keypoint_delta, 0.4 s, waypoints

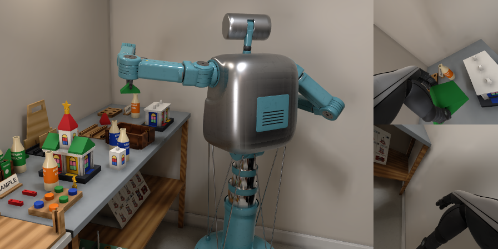R 496 664 2029, 4 100 -8, -49 9 87, 96, tips 15 -12 123, 21 106 124, 4 106 125. L -281 421 1922, -1 100 0, 20 0 -98, 53, tips 16 -9 124, 21 -77 125, 4 -76 125. Base. Camera 664, 1 31 95, 100 -4 0

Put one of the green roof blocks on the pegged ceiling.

R500500500 L577503569480500515517499488t502482499i500510499m500508498 B500500500
